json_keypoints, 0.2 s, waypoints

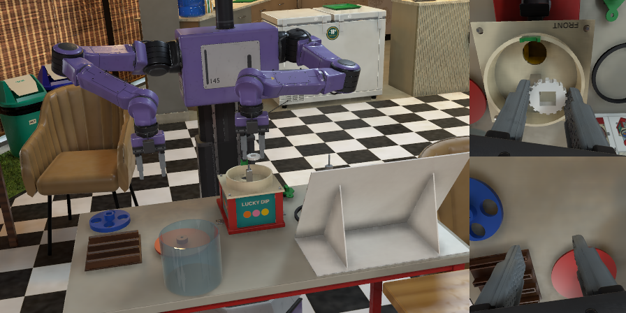R 397 -307 163, 1 1 -100, 1 100 1, 54. L 450 -9 204, -1 1 -100, 21 98 0, 40. Base. Camera 1896 -327 770, -92 17 -36, 20 98 -5
{"right": {"points": [396.7, -308.1, 282.5, 397.3, -343.4, 162.1, 397.7, -269.8, 163.0]}, "left": {"points": [451.0, -9.8, 324.3, 456.0, 20.1, 204.4, 443.5, -38.2, 204.1]}, "base": [0.0, 0.0, 0.000]}

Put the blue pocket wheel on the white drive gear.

{"right": {"points": [379.1, -376.4, 248.3, 379.2, -413.0, 128.2, 379.6, -339.3, 128.4]}, "left": {"points": [460.0, -27.4, 304.1, 465.2, -3.2, 184.1, 454.8, -51.8, 184.2]}, "base": [0.1, 0.0, 0.000]}
